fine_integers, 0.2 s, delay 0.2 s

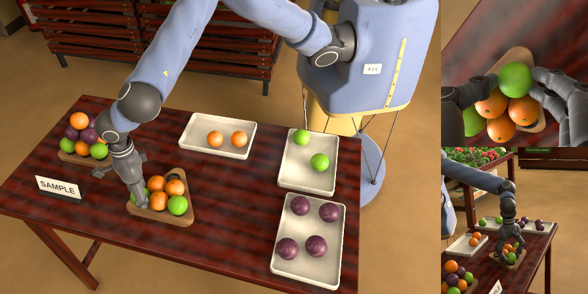R 588 -937 65, 1 -1 -100, -95 -30 0, 46, tips 0 -35 176, 15 34 178, -15 33 178. Base. Camera 1162 -739 833, -68 5 -73, 13 99 -6
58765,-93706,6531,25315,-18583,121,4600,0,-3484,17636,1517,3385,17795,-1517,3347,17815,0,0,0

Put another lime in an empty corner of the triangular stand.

58723,-93637,6444,25326,-18590,125,4810,0,-3694,17637,1517,3592,17795,-1517,3551,17815,-1,13,0
